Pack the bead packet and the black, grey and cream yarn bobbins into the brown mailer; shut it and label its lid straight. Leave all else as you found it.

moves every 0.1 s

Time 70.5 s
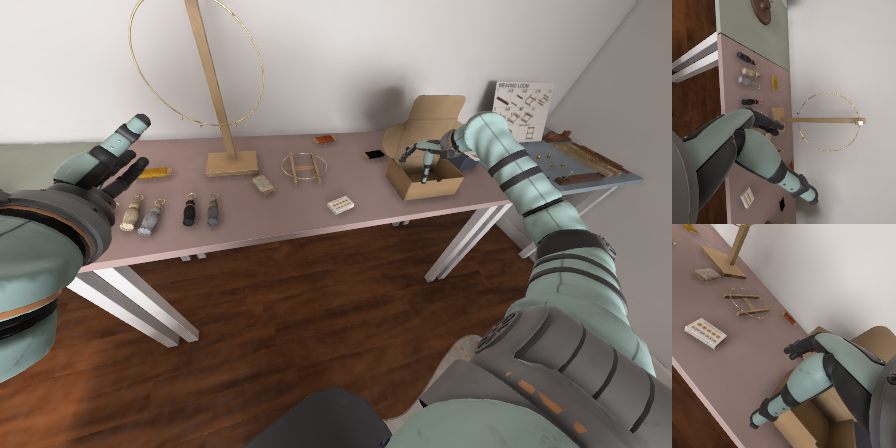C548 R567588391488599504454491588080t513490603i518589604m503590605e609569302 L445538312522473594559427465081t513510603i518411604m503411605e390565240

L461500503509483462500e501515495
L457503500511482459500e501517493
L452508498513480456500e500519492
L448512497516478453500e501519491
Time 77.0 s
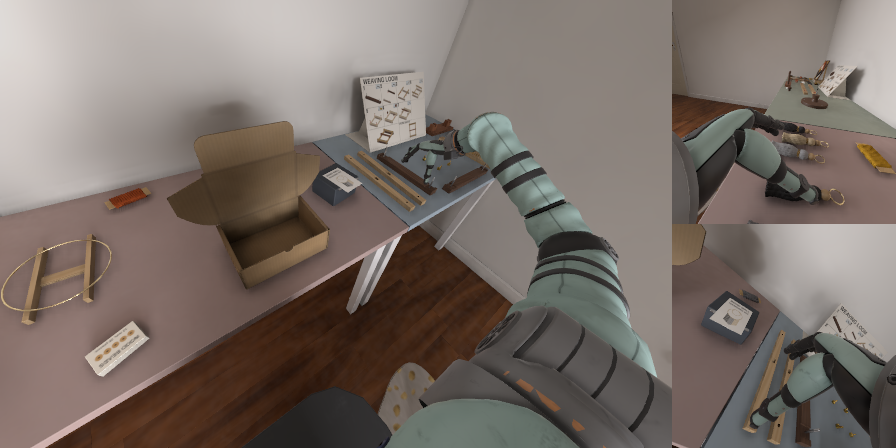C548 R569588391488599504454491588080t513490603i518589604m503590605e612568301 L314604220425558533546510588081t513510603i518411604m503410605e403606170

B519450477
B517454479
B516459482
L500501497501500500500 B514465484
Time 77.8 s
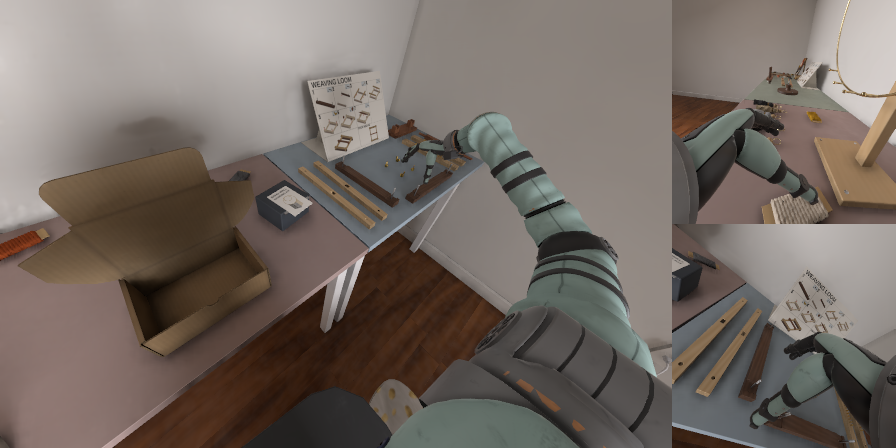C548 R569588391488599504454491588080t513490603i518589604m503590605e612568302 L314604220425558533546510588081t513510603i518411604m503410605e404606171

hold
hold
L503506502t500499500i500501500m500501500e501505511
L506514505t500494501i500506501m500507500e507511516
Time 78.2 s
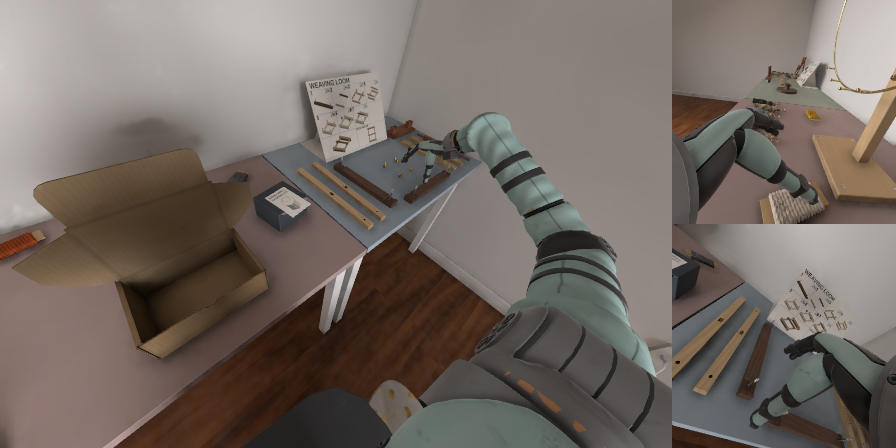C548 R569587391488599504454490588080t513490603i518589604m503590605e612569303 L314606221425558533546509588081t513510603i518411604m503411605e405607173

L507521507t500489501i500509501m500512500e512516520
L507526507t500492501m500511500e514517521
L505524506t500494500i500505500m500505500e511512519
L501517504500501500500t500497500i500502500e504505514
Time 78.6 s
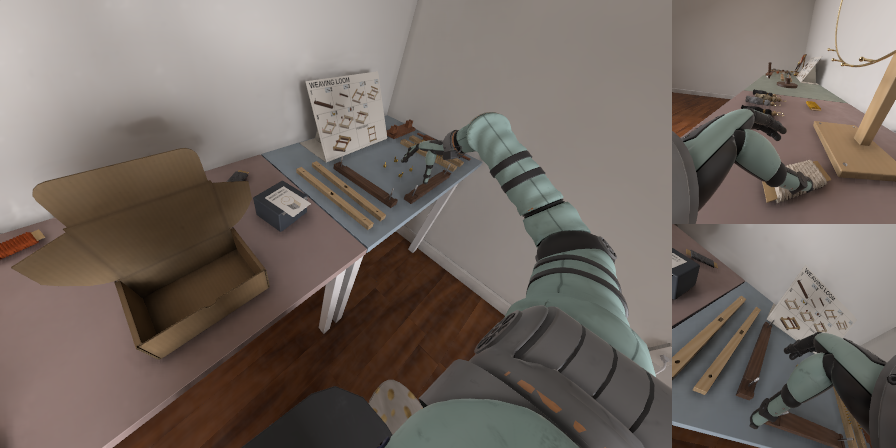C548 R569588391488599504454491588080t513490603i518589604m503590605e612569303 L316616224425558533546509588066t513500605i518421605m503422605e411614178

L500508502t500485501i500509501m500504500e498500509
L501502500500500500500t500497500i500502500m500501500
Lt500502500
hold
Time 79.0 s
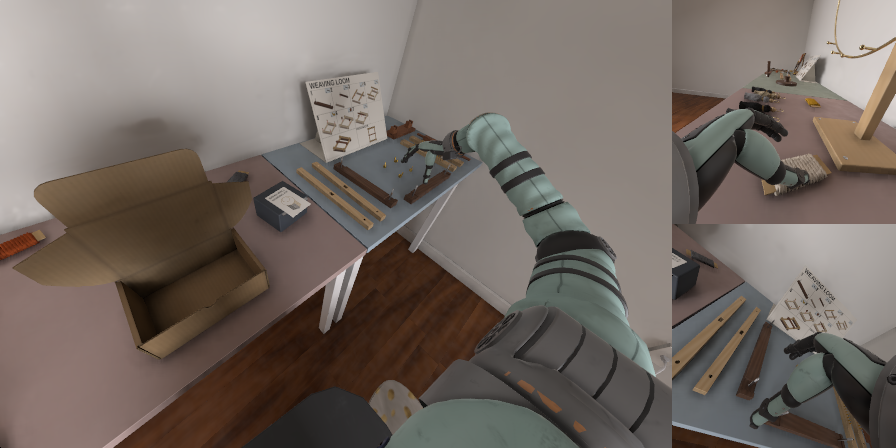C548 R569588392488599504454491588080t513490603i518589604m503590605e612569303 L316619225426558533547510588057t513494605i518425606m504424605e412615179

hold
hold
L503498500
L503496501
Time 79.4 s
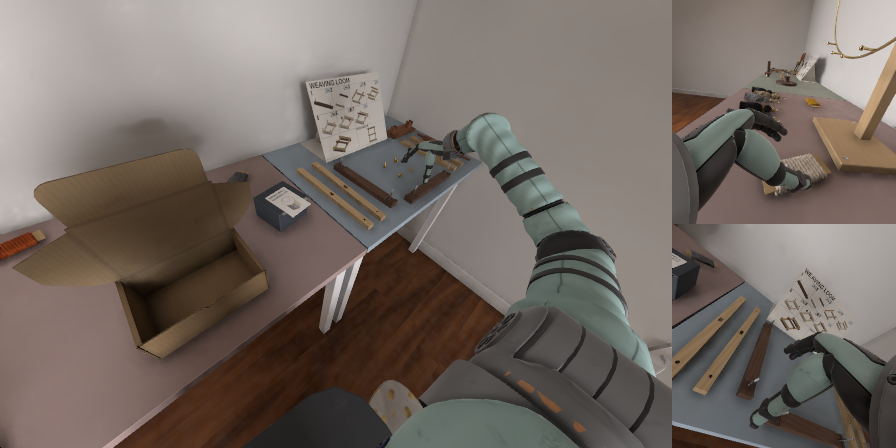C548 R569588392488599504454491588080t513490603i518589604m503590605e612569303 L316618225426558533547510588062t513498605i518424605m504424605e412615179

L503496501
hold
hold
L501501500t500502500i500498500m500498500
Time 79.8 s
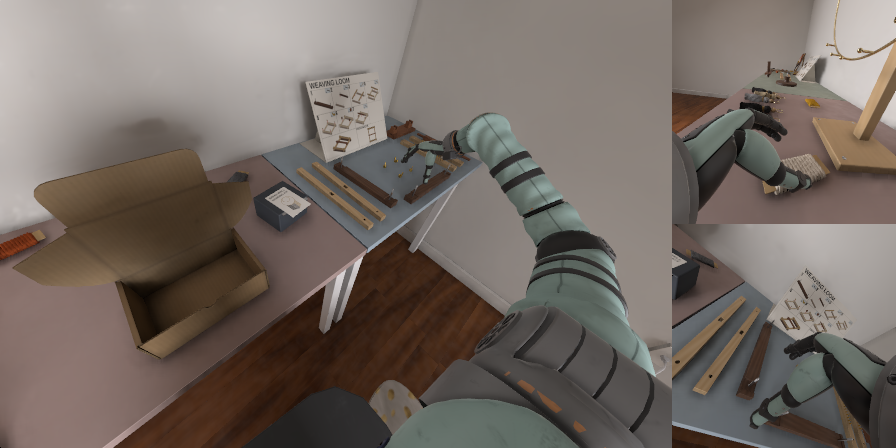C548 R569588392488599504454491588080t513490603i518589604m503590605e612569303 L316618225426558533547510588062t513498605i518424605m504423605e412615180

L497507500t500506500i500494500m500494500
L493513501i500494500
L491517501
L491519501t500499500i500503500m500503500
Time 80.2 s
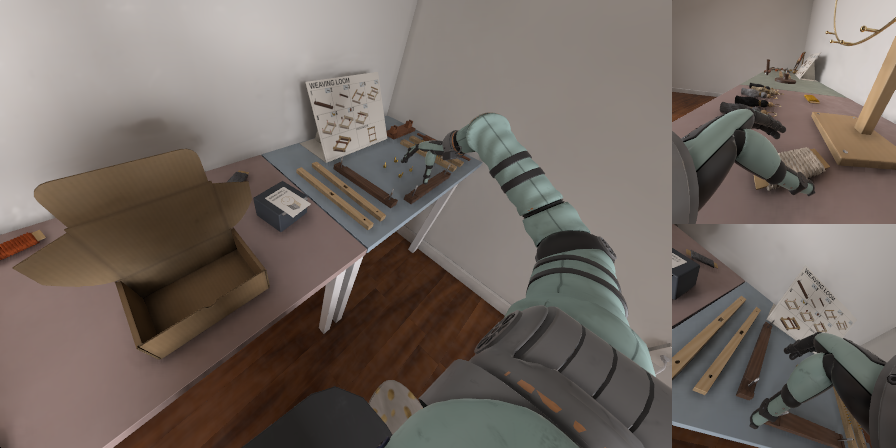C548 R569588392488599504454491588080t513490603i518589604m503590605e612569303 L312624226426558533547510588073t513504605i518418605m503418605e411614181

L492518501t500492500i500509500m500510500
L493515501t500490500i500511500m500512500
L497508500t500491500i500511500m500512500
Lt500491499i500511500m500511500
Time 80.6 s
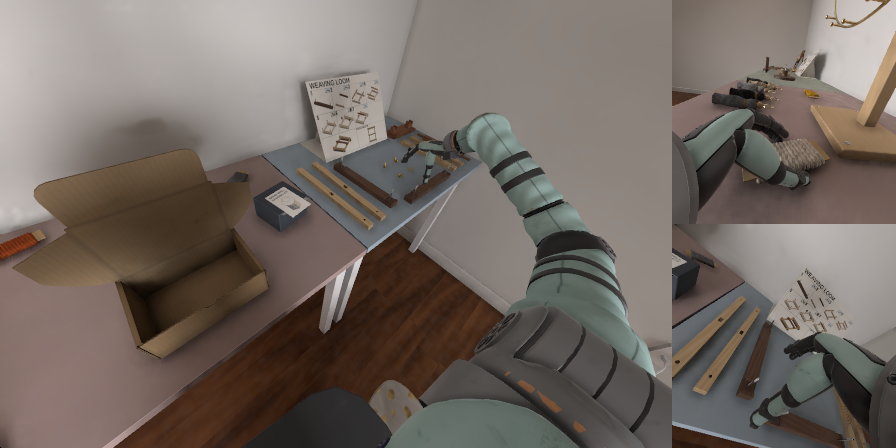C548 R569588392488599504454490588080t513490603i518589604m503590605e611569303 L309630227425558533547510588051t513494605i518431606m504430605e410614182

Lt499491500i500505500m499505500
Lt500503500i500499500m499505500
Lt500499500i500502500m499501500
R501500499 L501501500t500494499i500506499m499503499
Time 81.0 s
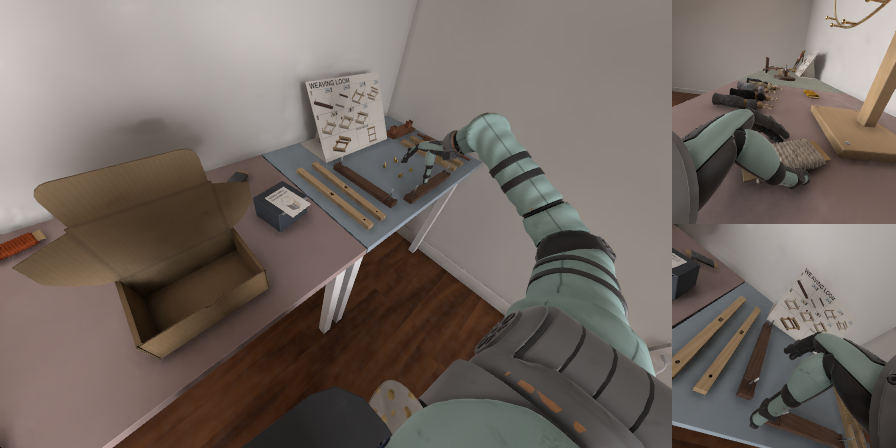C548 R569588392488599504454491588080t513490603i518589604m503590605e611569303 L309630226425558533547510588048t513493605i518432606m504432606e409614182

Lt500488499i500509499m499504499
Lt500488499i500509499m499505499
Lt500488499i499509499m499506499
Lt500488499i499510499
L502499500
L502490500
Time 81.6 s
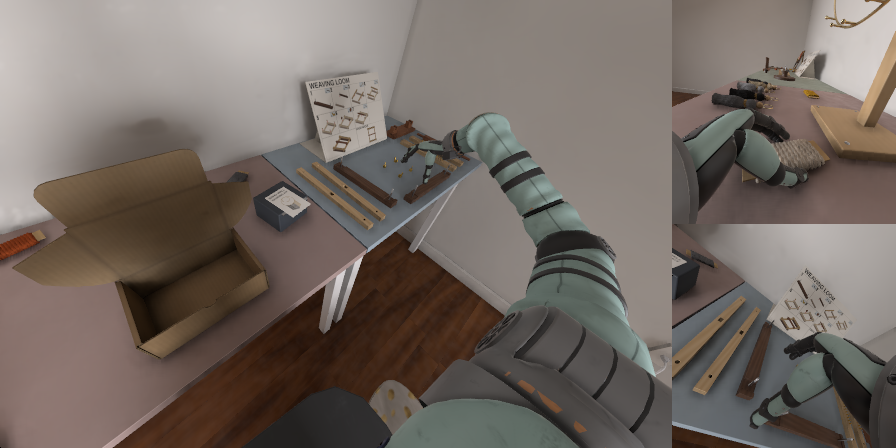C548 R569588392488599504454491588080t513490603i518589604m503590605e611569303 L309630227425558533547510588046t513491605i518433605m504433605e409614182

L502481500500501499500
L502476499501505497500
L502475499502510495500t501486498m501508499
L505473499502513494500
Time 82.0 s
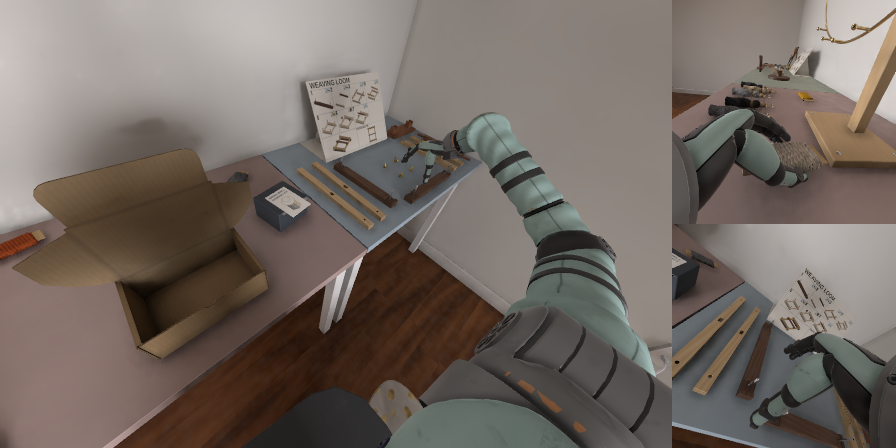C548 R569588392488599504454491588080t513490603i518589604m503590605e612569303 L310622227429560538552507585043t513490605i518437605m503433605e408612179

L507471501501516494500e489487484
L511469504500517493500e487485485
L514466505500517493500e486485489
L517464507499517493500e486485492
